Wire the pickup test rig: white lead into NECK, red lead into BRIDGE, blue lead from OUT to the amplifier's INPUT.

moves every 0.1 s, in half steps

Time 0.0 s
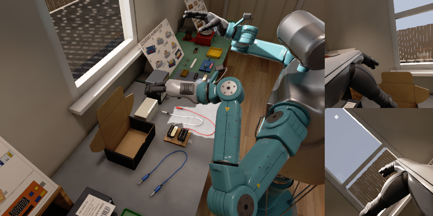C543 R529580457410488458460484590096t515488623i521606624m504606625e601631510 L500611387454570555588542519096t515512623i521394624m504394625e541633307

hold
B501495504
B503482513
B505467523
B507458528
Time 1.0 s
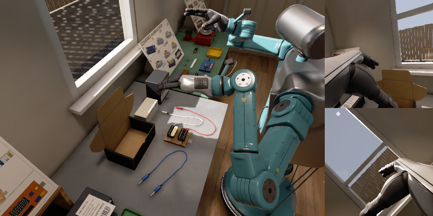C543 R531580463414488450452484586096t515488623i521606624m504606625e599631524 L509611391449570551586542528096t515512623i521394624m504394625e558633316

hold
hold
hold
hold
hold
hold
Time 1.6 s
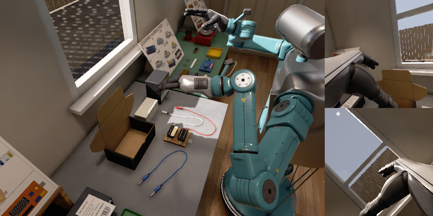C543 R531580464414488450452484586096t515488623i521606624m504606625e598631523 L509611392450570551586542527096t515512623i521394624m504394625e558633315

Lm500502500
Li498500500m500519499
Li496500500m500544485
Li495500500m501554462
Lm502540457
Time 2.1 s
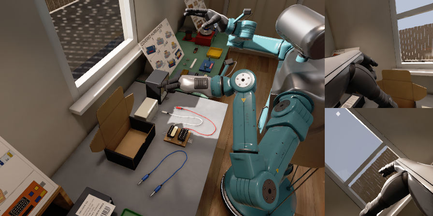C543 R532580464414488450452484586096t515488623i521606624m504606625e598631523 L509611392450570551586542527076t515512623i517395624m505448599e558633315

Li498500500m502517470
hold
Lm500501494
Li500501500m500500495
L498508510497504503500t500494501i500506501
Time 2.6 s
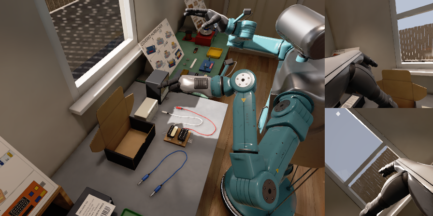C543 R532580464414488450452484586096t515488623i521606624m504606625e598631523 L509611392449570551586543527071t515512623i516396624m506456575e558633315

L497520525493510504500t500489501i500511501
L493536545487518507500t500488501i500514498
L493546562483526508500t500490499i499514492
L491554569479530509500t500490493i500513484
L490556570479532509500t500488486i501511486
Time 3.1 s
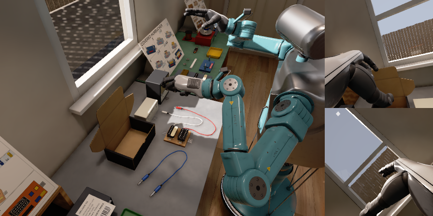C543 R531580464414488450452484586096t515488623i521606624m504606625e598631523 L507622406455574550586551502040t516493621i515420613m506456574e554637319

L491558569480532511500t500489484i501510491
L493558568480532511500t500490488i501510497
L493558565478532512500t501488494i500506499
L491556563478532512500t501490498i500505500
L493556559479532509500t501497499i501505498m500500499
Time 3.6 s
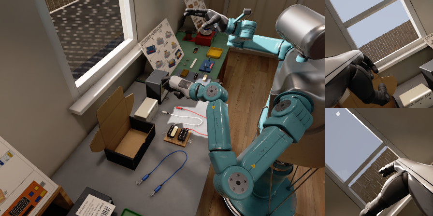C543 R531580464414488450452484586096t515488623i521606624m504606625e598631523 L505638423462580547576556468017t517476606i517431608m506456574e549647327

L493554556479532509500t500503500i500501500m500500501
L493554554480532511500t500501500m500500501
L493554554480532511500t500499500i500501500m500500501
L493554551480532511500t501491498i502509497m500500497
L494552549480532511500t500498500i500500501m500500499
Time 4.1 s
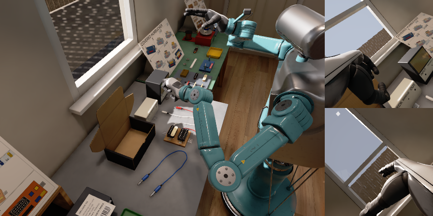C543 R531580464414488450452484586096t515488623i521606624m504606625e598631523 L503652437467585541557553437011t517473605i518437606m506457573e546653335

L495552547478532512500t500497500i500501500
L495554544477532511500t500502501i499495501
L495554541479530509500i499497501m500500501
L496552540480530511500
L496550537480532511500
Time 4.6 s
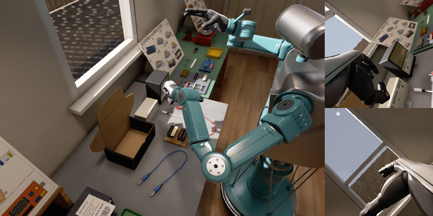C543 R531580464414488450452484586096t515488623i521606624m504606625e598631523 L502667448469589533531542415015t517474606i517432608m506457574e542655344

L495550535477532511500
L495550532477532511500
L496552531478532512500
L496552528480532511500
L498550527480532511500
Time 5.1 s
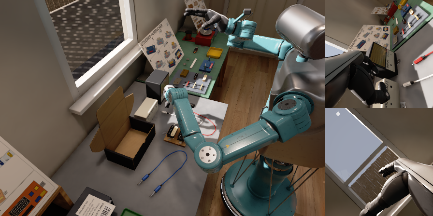C543 R532580464414488450452484586096t515488623i521606624m504606625e598631523 L501680456468592524501525403015t517474606i517432608m506457574e538655354

L498548524477530511500
L498550521477530511500
L499548520480532511500
L501548516480530511500
L500538511483524508500
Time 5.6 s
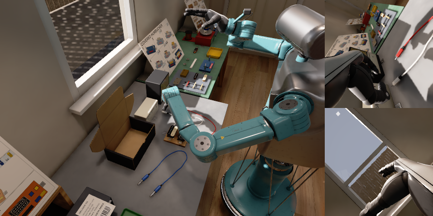C543 R531580464414488450452484586096t515488623i521606624m504606625e598631523 L500693460465592515472505404015t517474606i517432608m506457574e535656365

L500528508487518507500
L500516506493512504500
L500506503
hold
hold
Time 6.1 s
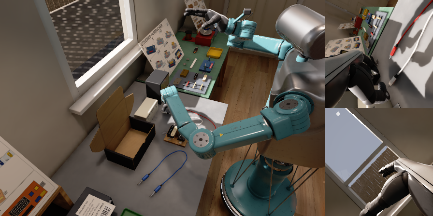C543 R532580464414488450452484586096t515488623i521606624m504606625e598631523 L500696461464592514465500406015t517474606i517432608m506457574e535656368

L499522501
L497544503
L497554503
L497550503t500498500i500503499
L499540501t501495500i501505499
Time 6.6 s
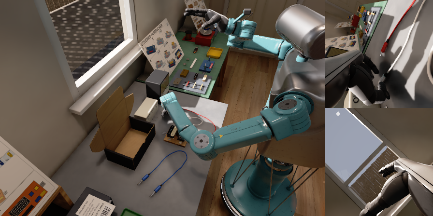C543 R531580464414488450452484586096t515488623i521606624m504606625e598631523 L500707462464592514465500406013t517473606i517433608m506457574e537660370

L499528501i501505500
L500514500t500497500i500505500
Lt500498500i500505500
L500506497499500501500
Lt500498500i501504500
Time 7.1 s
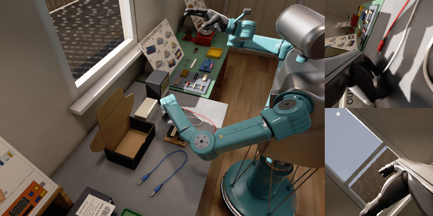C543 R532580464414488450452484586096t515488623i521606624m504606625e598631523 L500709462463592514465500406005t518469606i518440607m506457574e537661370

Lt500497500i500504501
Lt500497500i500504501
Lt500497500i500504501
Lt500500499i500501499
Lt501498498i501502498m500500498
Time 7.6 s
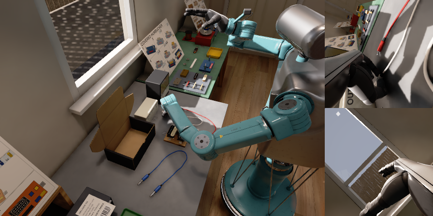C543 R532580464414488450452484586096t515488623i521606624m504606625e598631523 L500709462463592514465500406002t517467606i519443607m506457574e537661370

Lt501496497i501504497m500500497
Lm500500497
Lt500496499i500505499m500500497
Li501505499m500500497
L500492497496500501500m500500497
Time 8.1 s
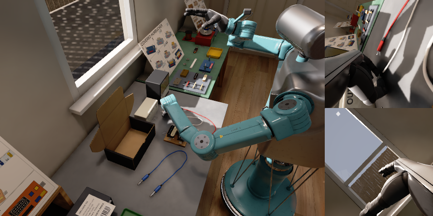C543 R532580464414488450452484586096t515488623i521606624m504606625e598631523 L500709462463592513465500406001t518466606i519443607m506456569e537661370

L500472494491500503500i501505498m500500497e487476498
L500454489486500505500m500500497
L496450479480502508500i500504498m500500497
L488464467476502509500t500497499m500500497
L483482459473502509500t500498499i500503499m500499498
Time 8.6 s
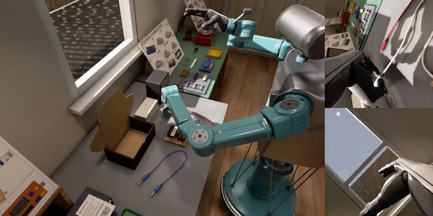C543 R532580464414488450452484586096t515488623i521606624m504606625e598631523 L498699456458591499465482408001t518466606i519443608m506456564e534654370

L480498453472502508500m500499500
L479502451472502508500m500500502
L477504450471502511500
L477502450471502511500
L480504453473502509500
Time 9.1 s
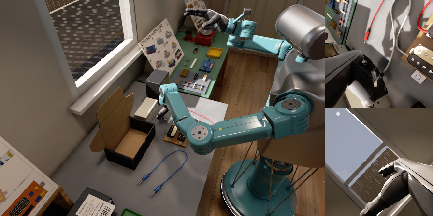C543 R532580464414488450452484586096t515488623i521606624m504606625e598631523 L492700442450584477466457417001t518466606i518443608m507456566e532649369

L480502458474502508500
L480504473479502507500
L476504492484502507500
L479502504
L490500504496500501500
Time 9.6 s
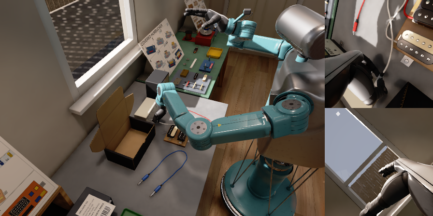C543 R531580464414488450452484586096t515488623i521606624m504606625e598631523 L487700438446577467467444424001t518466606i518443608m507456566e532647373

L497500500
hold
hold
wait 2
L500500503500504497500
L498500504499506496500
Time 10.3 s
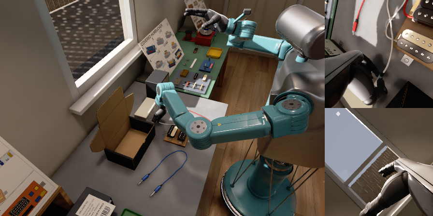C543 R532580464414488450452484586096t515488623i521606624m504606625e598631523 L486700438446577467465444425001t518466606i518443608m507456566e532647373

L496500504
L494500503500502500500
L493500504
L493500504
L494500503
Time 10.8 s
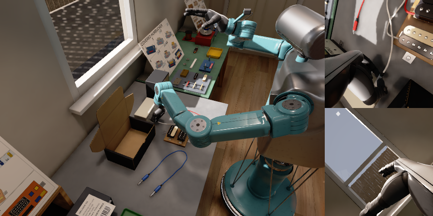C543 R532580464414488450452484586096t515488623i521606624m504606625e598631523 L485701439446578467464444426001t518466606i518443608m507456566e531646375

hold
L497500500
hold
hold
hold
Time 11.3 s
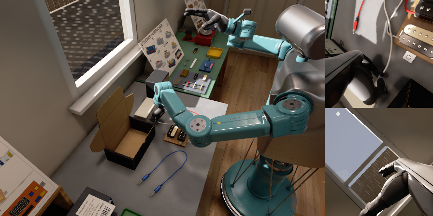C543 R532580464414488450452484586096t515488623i521606624m504606625e598631523 L485700439446577467464444426001t518466606i518443608m507456566e531646376

hold
hold
hold
Li501504497m500500501
Lt500495498i502507496
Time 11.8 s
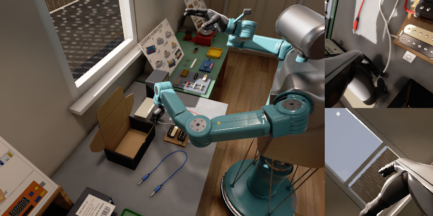C543 R532580464414488450452484586096t515488623i521606624m504606625e598631523 L484700439446577467464444426001t518466606i519443608m507456566e531646376

L500500500t500492497i502509495m500499499
Lm500499498
L496500501t500491496i501509495m500500497
L491500503m500500498
L487498504t500490495i501510494
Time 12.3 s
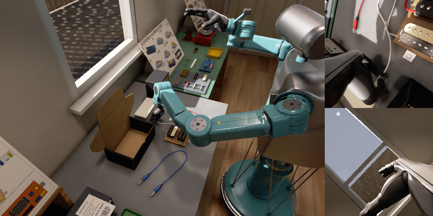C543 R532580464414488450452484586096t515488623i521606624m504606625e598631523 L484701439446578467464444426001t518466606i519444608m507455564e531646376

L486498505t500488494i502511493
L484498504t501486493i503513491
L484496504t501485492i504515490m500500499
L482496504t500483491i503516489
L480496505t500482490i504518487
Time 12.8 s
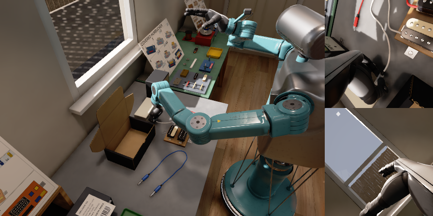C543 R532579464414488450452484586096t515488623i521606624m504606625e598631523 L482701439446578467463443426000t520464606i519444608m507455563e531646378

L480496505
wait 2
L489496503
hold
L496498501
L503500500t499487494i503515490
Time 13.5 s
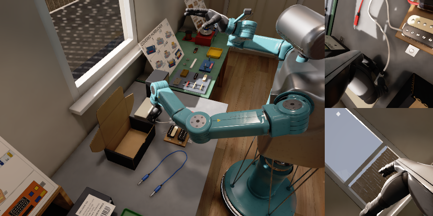C543 R532579464414488450452484586096t515488623i521606624m504606625e598631523 L481700440446577467464443426000t520464606i519443608m507455563e531646379

Lt500496498i501506497
Lt500501500i501500500
L499500501i500499500
Lt500502501i500498500
Lt500502499i499498499
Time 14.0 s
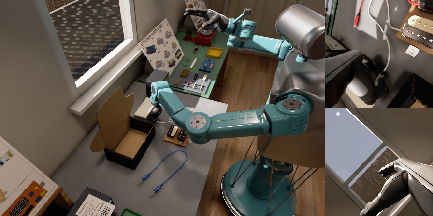C543 R532580464414488450452484586096t515488623i521606624m504606625e598631523 L481700440446577467464444426002t520466606i519442609m507455563e531646379

Lt499506500i499493499m500500502
Lt498509501i498489499m500501506
Lt498507502i499492500
Lt498502500m500500506
L504488499m500500506
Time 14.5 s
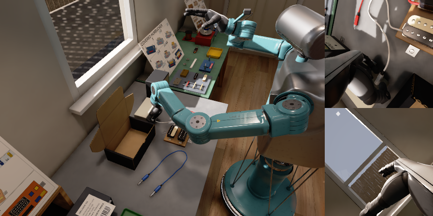C543 R531580464414488450452484586096t515488623i521606624m504606625e598631523 L481700440446577467464444426016t518475607i517431608m507456569e531646379

L511468495501500499500e495482483
L526450498507498496500i500501500m500500503e495476472
L542440507514496495500
L557448526520494492500
L568470548527492491500
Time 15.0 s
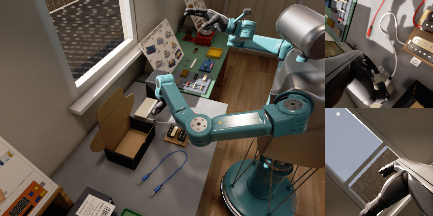C543 R532579464414488450452484586096t515488623i521606624m504606625e599631523 L490689442449582474464452420014t517474606i517432608m507456574e531642372

L573490566533490488500
L573496571534490487500
L573500571533490488500
L573504571534490490500
L568516565533490491500
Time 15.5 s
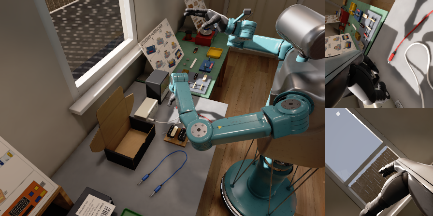C543 R532580464414488450452484586096t515488623i521606624m504606625e599631523 L509688461459591495469481407014t517474606i517432608m507456574e532649373

L558534552527492491500
L544542538523494492500e514538498
L531540523516496496500
L517530512510498499500
hold
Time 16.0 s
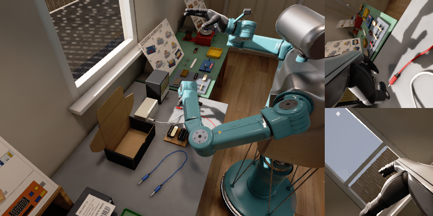C543 R531580464414488450452484586096t515488623i521606624m504606625e598631523 L520697471463593510474500404014t517474606i517432608m507456574e536658373

hold
hold
L500500500
L500504500
L500520500
L500540500500502500500
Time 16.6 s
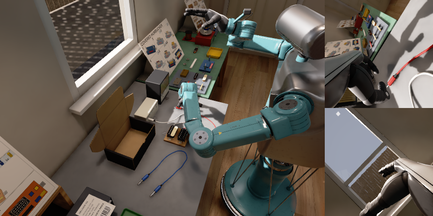C543 R532580464414488450452484586096t515488623i521606624m504606625e598631523 L520699471463593510474500404014t517474606i517432608m507456574e536660373

L500548500
L500546500t500498500i500503500
L500536500t500495500i500505500
L500526500i501505500
L500512500i501505500
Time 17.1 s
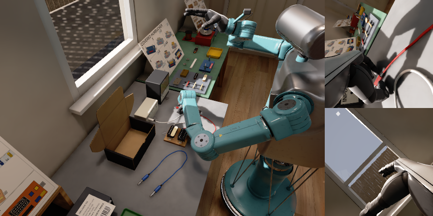C543 R531580464414488450452484586096t515488623i521606624m504606625e598631523 L520709471464593511473501404009t517470606i518437608m507456574e539664373

L500506500497500500500i500505500
Lt500498500i500505500
Lt500498500i500504500
L499506496t500497500i500504501
Lt500497500i500504501
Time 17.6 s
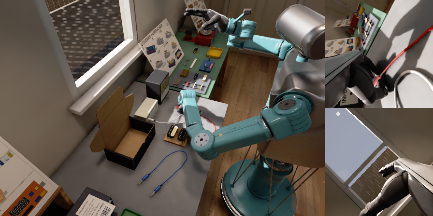C543 R532580464414488450452484586096t515488623i521606624m504606625e598631523 L520709471464593510473500404003t517467606i518442607m507456574e539664373

Lt501501500i500500501
Lt501499499i500501499m500500499
Lt501496498i501503498m500500497
Lt501495498i501504498
Lt501495498i501505498m500500497
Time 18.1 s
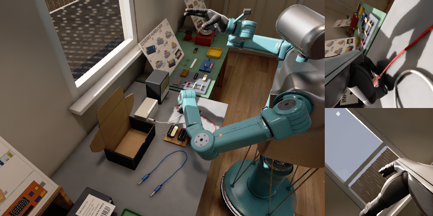C543 R532580464414488450452484586096t515488623i521606624m504606625e598631523 L520709471464593510473500404001t518466606i519443607m507456572e539664373

Lm500500497
Lm500500497
L499494496m500500497
L497472494497502500500m500500497
L492448494496502501500m500500497
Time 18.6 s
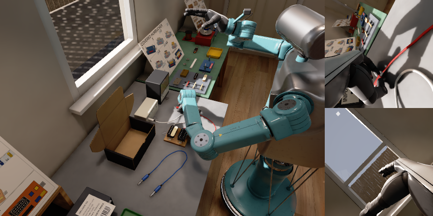C543 R531580464414488450452484586096t515488623i521606624m504606625e598631523 L520707471464593510472499404001t518465606i519443607m507456567e538663373

L487434493491504503500t499498499i500503499m500500497
L476442481489504503500t499499499m500499499
L457464464484506501500
L442484448480508502500m500500502
L436496445480508502500
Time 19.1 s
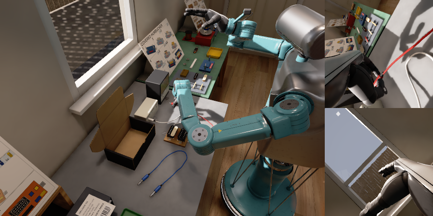C543 R532580464414488450452484586096t515488623i521606624m504606625e598631523 L511695463462593501468487406001t517466606i518443608m507455565e534654372

L436502445482508504500
L435502443482508504500
L442506450482506504500
L453512468486504502500
L465520484490504501500
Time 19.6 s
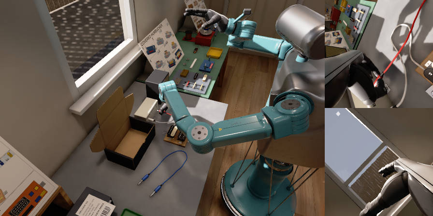C543 R532580464414488450452484586096t515488623i521606624m504606625e598631523 L496697450459591489462472412001t517466606i518443608m507456566e533649371

L476524498493502501500
L484520504
L493510504
hold
hold
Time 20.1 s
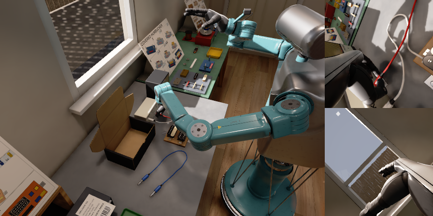C543 R532580464414488450452484586096t515488623i521606624m504606625e598631523 L492700449459590486462469413001t517466606i518443608m507456566e533650374

L494502503500502503500
L490502504500504503500
L490500504
L493498504
L494500503
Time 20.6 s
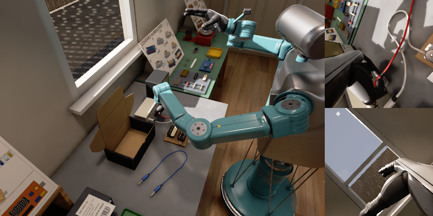C543 R532580464414488450452484586096t515488623i521606624m504606625e598631523 L490701450458590487461469413001t517466606i518443608m507456566e533650375

L497500503
hold
hold
hold
Lt500497499i501505497m500500501
Lt501494498i502508496m499500500
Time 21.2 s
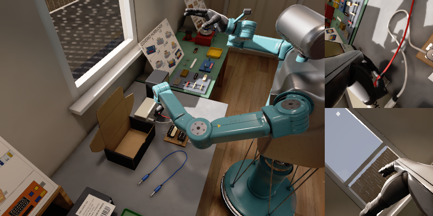C543 R532580464414488450452484586096t515488623i521606624m504606625e598631523 L490701450457590487461469413001t517466606i519443607m507456566e533650376

Lt501492497i502509495m500500498
hold
L496500501t500491496m500499497
L491500503
L489500503t500490496i501510495
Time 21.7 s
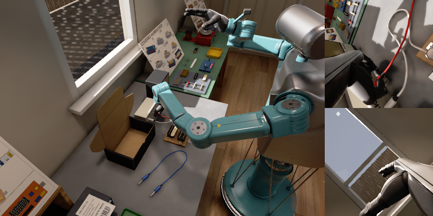C543 R532580464414488450452484586096t515488623i521606624m504606625e598631523 L489701451458590487461469414001t518466606i519444607m506455563e533650376

L486498502t501488494i502511493
L483498502t501487494i503513492
L483498502t501485492i503515490
L482498504t501484491i504517488
L479496504t500482490i504518487
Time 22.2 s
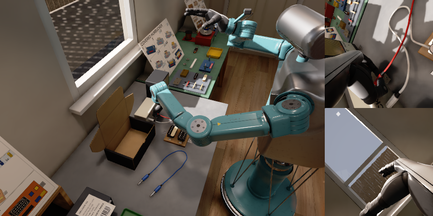C543 R532579464414488450452484586096t515488623i521606624m504606625e598631523 L487701451458590487460469414000t520464606i519443608m506455563e533649379

L482496504
L482498504
Lt500484491
L487498501
hold
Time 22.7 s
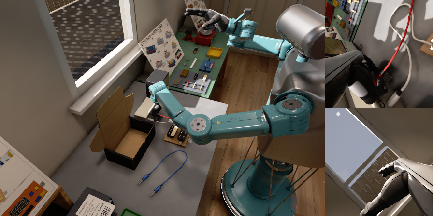C543 R532579464414488450452484586096t515488623i521606624m504606625e598631523 L486701452458590487460469414000t520464605i519443608m506455563e533649380

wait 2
L494500500
L501500499t499488494i503515490e497494491
Lt500496498i501505497
Lt501500500i501500500
Lt500501500i500499500
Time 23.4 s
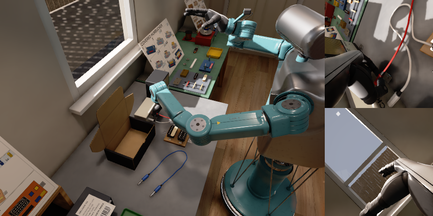C543 R532579464414488450452484586096t515488623i521606624m504606625e598631523 L486701452457590487461469413001t520465606i519443608m506455563e532648379

Lt500502501i499498500
Lt500502500i500498500
Lt500506500i500493499m500500502
L500502500t499509500i499489499m500501505
Lt498506501i498492499m500502507
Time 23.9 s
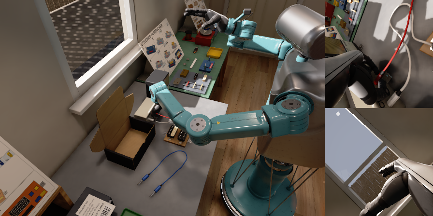C543 R531580464414488450452484586096t515488623i521606624m504606625e598631523 L486701451457590487461469413011t519472606i518435607m506455565e532648379

Lt498503500i499497500m500501507
L504488499501498499500m500500506
L510466496501496499500t499500500
L520442486503490500500
L528426471504484499500
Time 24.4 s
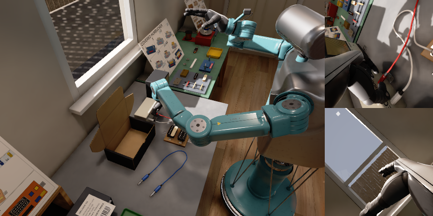C543 R531580464414488450452484586096t515488623i521606624m504606625e598631523 L488694450458590487464470412015t517474606i517432607m506456574e532646375

L530436447507476499500
L526462417508468500500
L525486396508464500500
L523496390510462499500
L520500390510462499500
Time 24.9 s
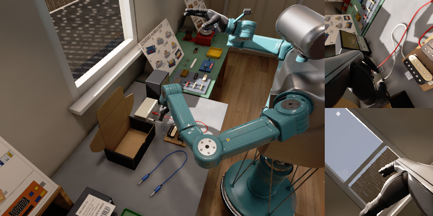C543 R531580464414488450452484586096t515488623i521606624m504606625e598631523 L496685429462591483490477403015t517474606i517432607m506456574e536644349

L513500389508462500500
L504500391508462500500e549470404
L493500394508462500500
L480502395508462500500
L469502397508462503500
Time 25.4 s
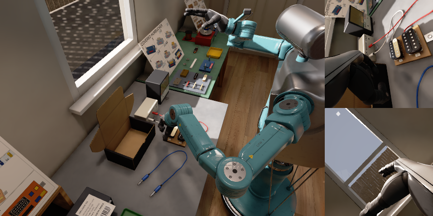C543 R532580464414488450452484586096t515488623i521606624m504606625e599631523 L496685400468592478525486404015t517474606i517432607m506456574e549638324

L457500400508462503500
L445498404508462503500
L439504406508464506500
L444514412507464507500
L455526424506464506500
